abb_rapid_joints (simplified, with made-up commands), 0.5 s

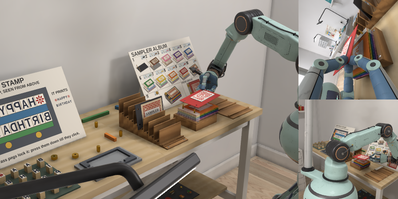R joints 24 63 78 56 106 26, 444 4 112, -23 97 -9, -2 -10 -99, 0, tips 0 -8 146, 5 3 145, -4 3 146. Torso joints 276. Base. Camera -405 1675 821, 52 -77 -38, -82 -57 1
MoveAbsJ [23.6,63.5,77.8,56.2,105.8,26.2], v10, fine, tool0;
g_MoveTo 0.0;
Set_thumb [0.0,-8.2,145.7];
Set_index [5.5,3.5,145.3];
Set_middle [-4.2,3.4,145.6];
Set_torso [276.4];
Set_base [0.0,0.0,0.0];

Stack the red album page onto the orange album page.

MoveAbsJ [23.2,64.2,77.7,57.0,105.3,26.9], v20, fine, tool0;
g_MoveTo 36.7;
Set_thumb [0.0,18.8,126.2];
Set_index [-25.8,-14.8,114.9];
Set_middle [26.7,-15.2,114.3];
Set_base [0.0,0.2,0.0];
